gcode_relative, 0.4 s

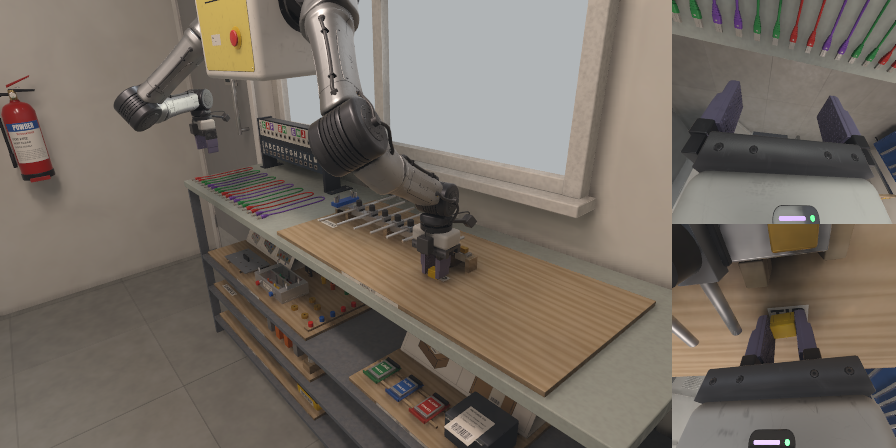R 144 -440 832, 0 0 -100, 5 -100 0, 28. L 39 569 991, 0 0 -100, 0 -100 0, 94. Base. Camera -567 -1048 1337, 54 75 -38, 79 -61 -6

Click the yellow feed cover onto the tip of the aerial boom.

T1 G91 G1 X1.0 Y-0.5 Z5.5 A0.0 B0.0 C-0.2 S0.0
